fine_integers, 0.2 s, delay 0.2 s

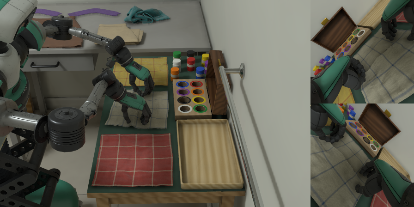R 524 53 16, -1 -1 -100, 97 23 -2, 36, tips 15 21 124, 21 72 126, 4 72 125, -12 72 122, -27 75 109. L 535 231 13, -2 0 -100, -96 29 2, 2, tips 17 -47 116, 21 -60 122, 4 -67 123, -12 -72 122, -28 -73 109. Base. Camera 614 -1098 898, -1 82 -58, 100 0 -2
52438,5257,1578,-19456,-24584,242,3598,1520,2089,12443,2121,7190,12562,405,7183,12550,-1239,7245,12195,-2748,7493,10941,53529,23081,1338,18621,-25056,-148,167,1746,-4691,11638,2077,-5969,12192,377,-6748,12296,-1240,-7151,12192,-2782,-7310,10929,0,0,0

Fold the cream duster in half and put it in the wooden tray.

52387,5203,1351,-19436,-24572,304,3564,1543,2063,12445,2127,7207,12576,406,7199,12558,-1236,7252,12191,-2742,7521,10941,53574,23090,1325,18621,-25050,-153,1244,1535,-3305,12286,2067,-5956,12473,376,-6192,12424,-1241,-5832,12198,-2791,-6041,10931,14,18,-1
